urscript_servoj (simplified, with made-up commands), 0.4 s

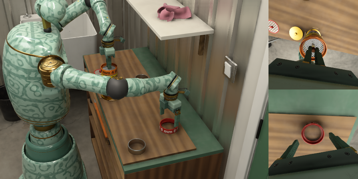R joints 103 45 -107 68 125 -92 34, 597 -366 77, -1 -1 -100, 27 -96 1, 104. L joints 129 12 -106 110 140 -87 117, 386 2 206, -1 0 -100, 1 -100 0, 12. Torso joints 267. Base. Camera 76 -1545 1076, 23 80 -55, 96 -28 0
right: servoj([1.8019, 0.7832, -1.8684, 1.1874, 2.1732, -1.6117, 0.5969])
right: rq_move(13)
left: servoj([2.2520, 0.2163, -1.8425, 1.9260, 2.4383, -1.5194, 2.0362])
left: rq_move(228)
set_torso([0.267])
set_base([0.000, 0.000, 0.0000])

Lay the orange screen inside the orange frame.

right: servoj([1.8022, 0.7822, -1.8681, 1.1856, 2.1742, -1.6128, 0.5964])
left: servoj([2.2467, 0.2214, -1.8430, 1.9332, 2.4229, -1.5095, 2.0372])
left: rq_move(196)
set_base([0.000, 0.000, -0.0003])
